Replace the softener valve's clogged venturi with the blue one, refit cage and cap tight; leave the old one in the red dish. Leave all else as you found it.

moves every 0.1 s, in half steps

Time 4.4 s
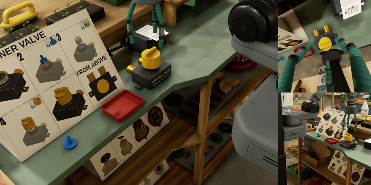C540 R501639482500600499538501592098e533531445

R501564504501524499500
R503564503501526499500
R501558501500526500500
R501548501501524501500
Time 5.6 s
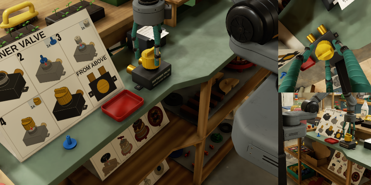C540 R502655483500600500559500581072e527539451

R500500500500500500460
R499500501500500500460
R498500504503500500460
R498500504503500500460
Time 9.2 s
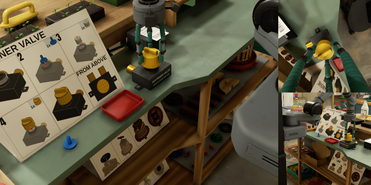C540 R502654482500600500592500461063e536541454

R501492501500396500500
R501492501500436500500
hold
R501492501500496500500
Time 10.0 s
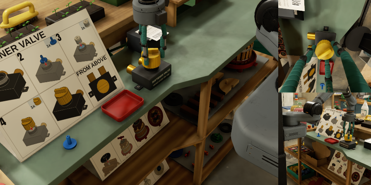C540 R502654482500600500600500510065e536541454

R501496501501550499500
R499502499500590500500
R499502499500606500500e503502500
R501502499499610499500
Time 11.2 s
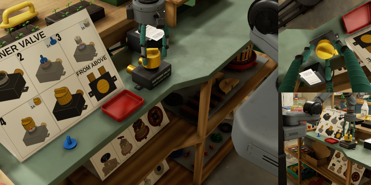C540 R502654482500600500446500416078e534540453

R500500500500610500500
R501500501501610501500
R500500500501610499500
R499500499501610499500
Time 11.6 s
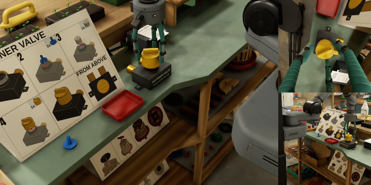C540 R502654482500600500401500484078e532539453

R497500500500610500500
R500500500500610500500
R503502500500610500500
R500502500501610499500
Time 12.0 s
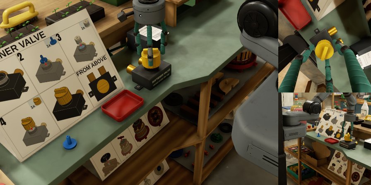C540 R502654482500600499422500563078e531539452

R500500500501610499500
R500500500501602499460
R500500500500560500460
R500500500500510500460
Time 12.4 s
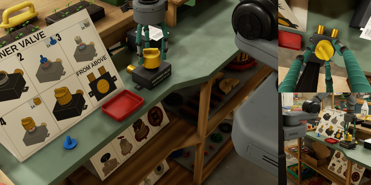C540 R502654482500600500479500598071e529538452

R500500500500454500460
R501500501500410500460
R501500501500392500460
R501498501500390500490
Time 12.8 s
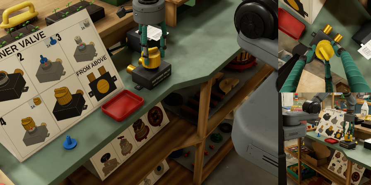C540 R502654482500600500431500573063e530538452

R501498501500388500490
R501498501500388500490
R501498501500390500500e514506506
R500498503500390500500
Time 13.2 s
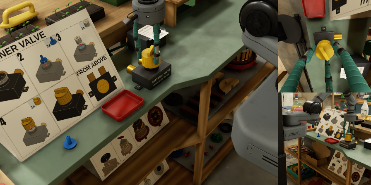C540 R502654482500600500400500498063e532539453

R500498503499388501500
R500498503499388501500
R500498503499390501500
R500496503499390501500
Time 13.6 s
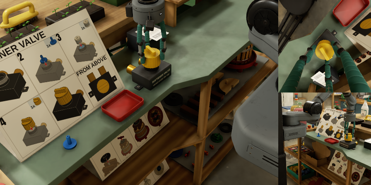C540 R502654482501600500428500431063e533540453

R500496503499390501500
R500496503499390501500
R500496503499390501500
R501496501499390501500
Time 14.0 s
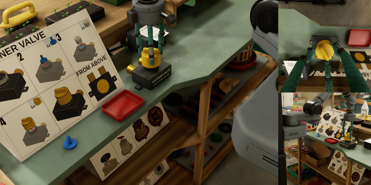C540 R502653482500600501513500401063e535540453

R501496501499390501500
R501496501499390501500
R501494501497390500500
R501494501497390500500
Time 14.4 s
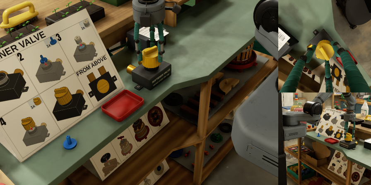C540 R502653482500600501583500444063e536541453

R501494501497390500500
R501494501497398500500
R501494501497436500500
hold
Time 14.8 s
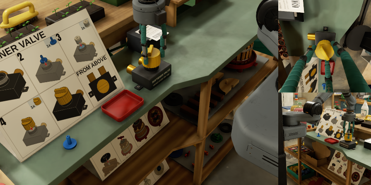C540 R502653482500600501600500509063e536541453

hold
hold
R501494501499502499515
R501494501499512499500
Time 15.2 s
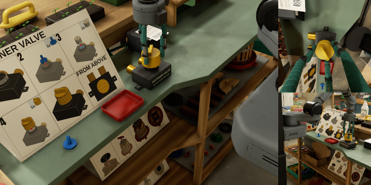C540 R502653482500600501600500509065e536541453

R501496501497550500500
R500500500499590499500
R499502499499608499500
R499502499500610500500
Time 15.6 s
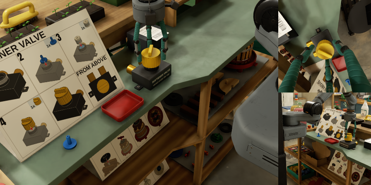C540 R502653482500600500584500446078e536541454

R501500499500610500500
R501500499501610499500
R500502500501610499500
R497502500500610500500
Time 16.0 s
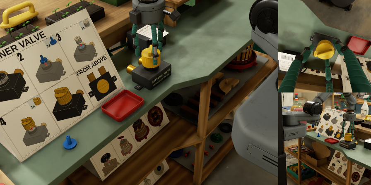C540 R502653482500600500516500401078e535540453

R500500500500612500500e501502501
R501500499500612500500
R503500500500610500500
R500500500500608500500
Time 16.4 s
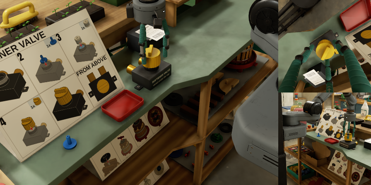C540 R502653482500600500437500422078e534540453

R497500500500610500500
R500500500500610500500
R500500500500610500500
R500500500500610500500
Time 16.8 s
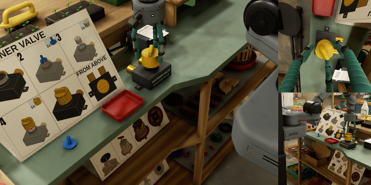C540 R502653482500600500400500495078e533539453

R500500500501610499500
R500502500500610497500
R499502499499610499500
R500500500500608500500
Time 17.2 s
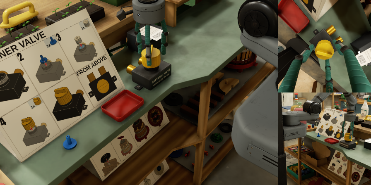C540 R502653482500600499429501570078e531539453

R500500500501608499500
R500500500501602499460
R500500500501562499460
R500500500500510500460
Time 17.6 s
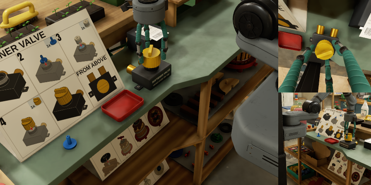C540 R502653482500600500479500598070e530538452

R500500500500454500460
R500500500500410500460
R501500501500392500490
R501500501500388500490
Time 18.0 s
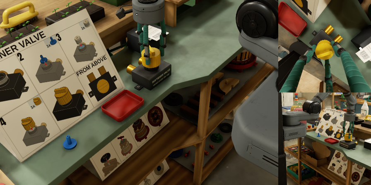C540 R502653482500600500424500565063e530538452

R501498501500388500490
R501498501500390500500
R501498501499390501500
R501498501499390501500
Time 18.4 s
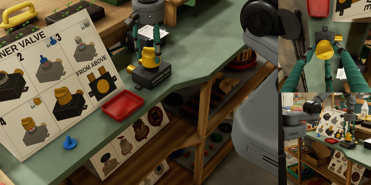C540 R502653482500600500401500486063e532539452

R501498501499390501500
R501498501499390501500
R501498501499390501500
R501496501499390501500
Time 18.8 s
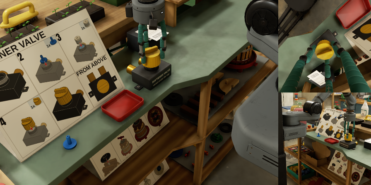C540 R502653482500600500444500417063e533539453

R501496501499390501500
R501496501499390501500
R500496503500390500500
R500496503500390500500e511508503
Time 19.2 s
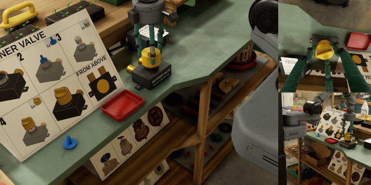C540 R502653482500600500523500403063e534540453

R500496503500390500500
R500496503500390500500
R500496503500390500500
R500494503500390500500
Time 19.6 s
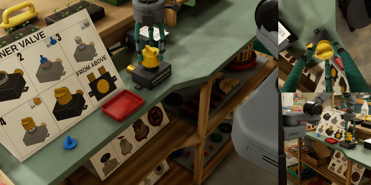C540 R502653482500600500588500452063e536541453

R500494503500390500500
R500494503500396500500
R500494503500436500500
R501494501500478500500
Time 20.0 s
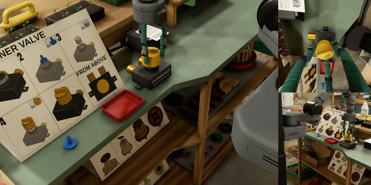C540 R502653482500600500600500510063e537541453

hold
hold
R501494501500502500515
R501494501500512500500
R501496501500550500500
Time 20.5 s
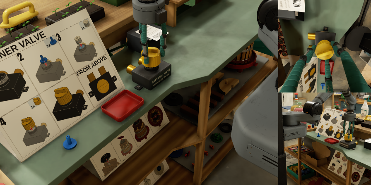C540 R502653482500600500600500507063e537541453

R501496501500590500500
R501496501500610500500
R500498500500612500500
R499500499499610499500
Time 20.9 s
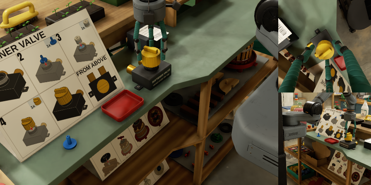C540 R502652483500600501584500446075e536540453

R499502499499610499500
R500502500500610500500
R501500501500610500500
R500500500500610500500
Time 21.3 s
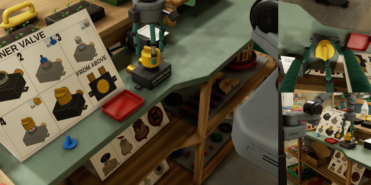C540 R502652483500600500505500400078e535540453

R499500499501610499500
R500500500501610499500
R500500500500608500500
R500500500500610500500e500500500
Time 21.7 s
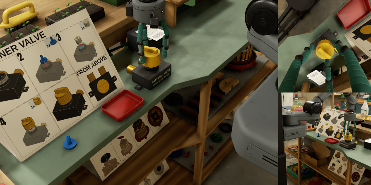C540 R502652482500600500430500429078e533539453

R500502500500610500500
R503502500500610500500
R500500500500610500500
R499500499501610499500
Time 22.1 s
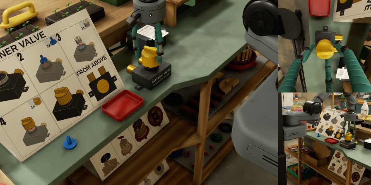C540 R502653482500600499400500505078e533539453

R500500500501610499500
R500500500500610500500
R500500500500602500460
R500500500501562499460
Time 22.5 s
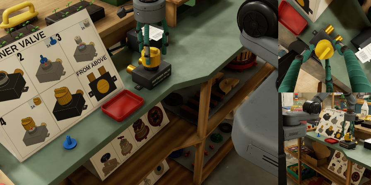C540 R502653482500600500435500576076e531538452

R500500500501510499460
R500500500500454500460
R501500501500414500490
R503498500500396500490
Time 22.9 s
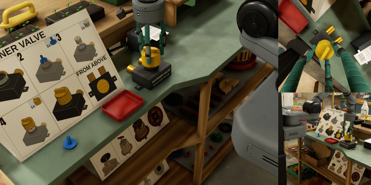C540 R502653482500600500419500558063e531538452

R503498500500394500490
R503498500500392500500
R503498500500392500500
R503498500500394500500
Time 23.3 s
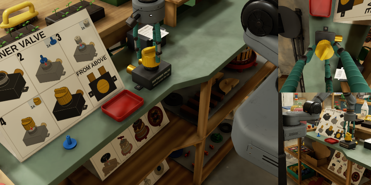C540 R502653482500600500402500482063e532538452

R504498502500394500500
R504496502500394500500
R504496502500394500500
R504496502500394500500
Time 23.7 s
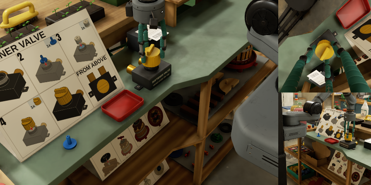C540 R502652482500600500444500417063e534539452

R503496503500392500500
R503496503500392500500
R503494503500392500500
R503494503500394500500
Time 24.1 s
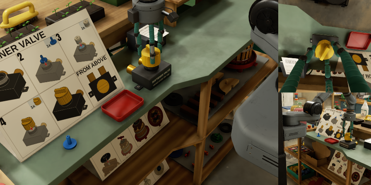C540 R502652482500600500521500402063e535539453

R503494503500394500500
R503494503500394500500
R503494503500392500500e513506502
R503492503500392500500
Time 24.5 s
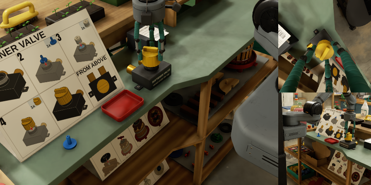C540 R502652482500600500585500447063e536540453

R501492501500394500500
R501492501500394500500
R501492501500400500500
R501492501500438500500
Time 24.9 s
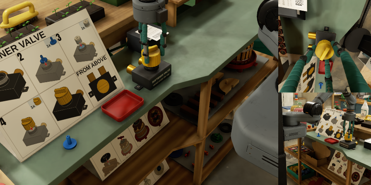C540 R502652482500600500597500522063e537541453

hold
hold
R501492501499500499500
hold
hold
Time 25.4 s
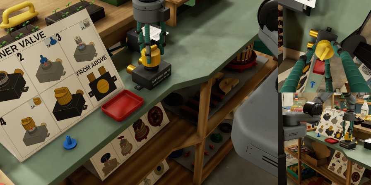C540 R502652482500600500595500532063e537541453

R501492501500502500515
R501492501500512500500
R501494501499550499500
R501502499499590499500
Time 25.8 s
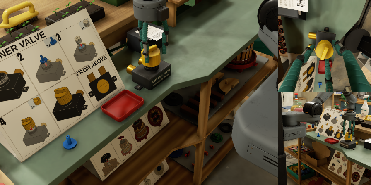C540 R502651483500600500600500506077e538541453

R499506499499608499500
R500504500500602500460
R501502499500562500460
R501500499500510500460
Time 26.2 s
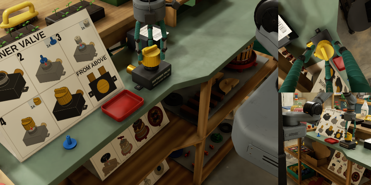C540 R502652482500600500587500450066e536540453

R500498500500454500460
R503498500500422500460
R501498501500442500490
R501498501500478500490
